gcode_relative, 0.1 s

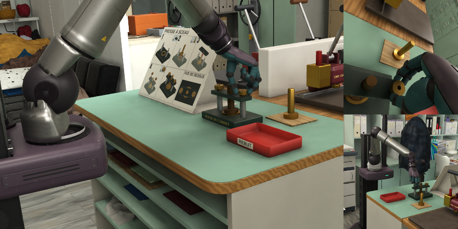R 612 119 108, -2 0 -100, 97 -24 -2, 21, tips 16 28 124, 24 64 125, 6 64 125, -9 40 59, -21 40 53. Camera -53 -908 382, 38 89 -27, 91 -41 -7

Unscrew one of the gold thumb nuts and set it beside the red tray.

G91 G1 X-0.4 Y0.2 Z-0.3 A-0.1 B-0.1 C8.9 S6.3
M100 (ring) -0.4 0.4 -1.2
